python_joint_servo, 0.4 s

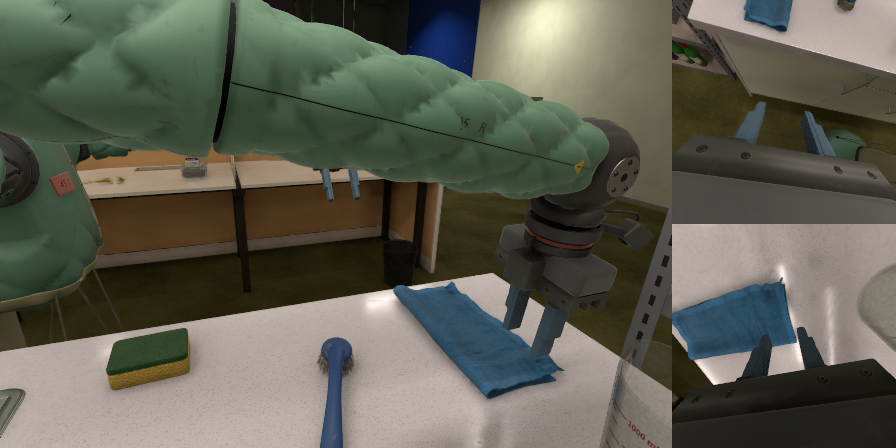R joints -48 120 33 76 119 -77 3, 808 -694 85, 0 9 -100, -2 -100 -9, 36. L joints 93 20 -85 97 -77 61 -16, 744 -212 134, -2 -59 -81, -100 3 0, 51. Torso joints 587. Camera 467 -975 360, 30 89 -34, 95 -32 1
right.servo_j([-0.838, 2.087, 0.585, 1.328, 2.075, -1.340, 0.061])
right.gripper.move(0.036)
left.servo_j([1.623, 0.348, -1.480, 1.693, -1.351, 1.057, -0.284])
left.gripper.move(0.051)
torso.move(0.587)

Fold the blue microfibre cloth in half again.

right.servo_j([-0.853, 2.088, 0.585, 1.327, 2.076, -1.326, 0.059])
